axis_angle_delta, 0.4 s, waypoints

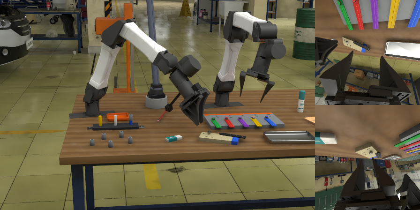R 422 50 60, 51 47 -72, -66 75 2, 26. L 427 256 143, 18 -35 -92, 49 84 -23, 75. Camera 1838 -480 574, -93 24 -29, 25 97 1

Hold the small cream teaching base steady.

right rotation: -0.25 -0.40 -0.88 0.1
left position: 1.9 0.1 -3.1; rotation: 0.17 -0.18 -0.97 24.7
